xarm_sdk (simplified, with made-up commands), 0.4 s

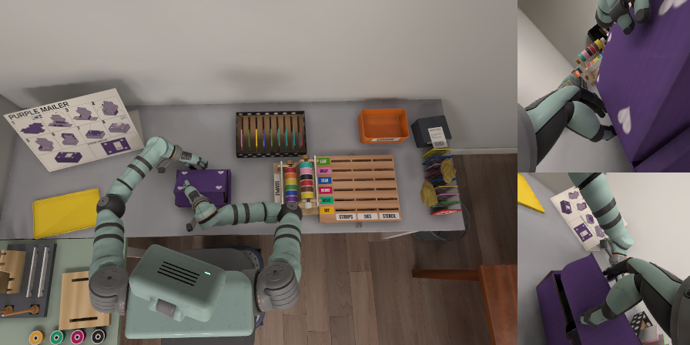R 383 69 936, 22 13 -97, 82 52 26, 77, tips 15 -4 104, 17 86 105, 4 86 105. L 510 60 849, -20 -23 -95, 2 97 -24, 26, tips 13 -20 105, 17 -58 105, 4 -58 105. Base. Camera 102 -189 2206, 27 0 -96, -3 -100 -1
right.set_servo_cartesian([382.8, 69.3, 935.9, 165.0, 0.3, 122.2])
right.set_gripper_position(810)
right.move_thumb(14.6, -3.5, 103.8)
right.move_index(17.4, 86.1, 105.2)
right.move_middle(3.5, 85.6, 105.5)
left.set_servo_cartesian([509.8, 59.9, 849.1, -166.0, -10.9, 176.1])
left.set_gripper_position(274)
left.move_thumb(12.7, -19.6, 104.6)
left.move_index(17.1, -58.1, 104.9)
left.move_middle(3.8, -58.2, 105.0)
base.move(0.0, 0.0, 0.0)

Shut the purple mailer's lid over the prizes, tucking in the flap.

right.set_servo_cartesian([404.6, 68.3, 919.4, 167.3, 0.3, 122.2])
right.set_gripper_position(800)
right.move_thumb(13.9, -2.9, 104.0)
right.move_index(18.1, 86.8, 105.3)
right.move_middle(3.6, 85.8, 105.5)
left.set_servo_cartesian([509.7, 60.2, 849.1, -166.0, -11.0, 176.0])
left.set_gripper_position(280)
left.move_thumb(12.8, -19.6, 104.6)
left.move_index(17.4, -58.1, 104.7)
left.move_middle(3.8, -58.3, 105.0)
base.move(0.2, 0.0, 0.0)
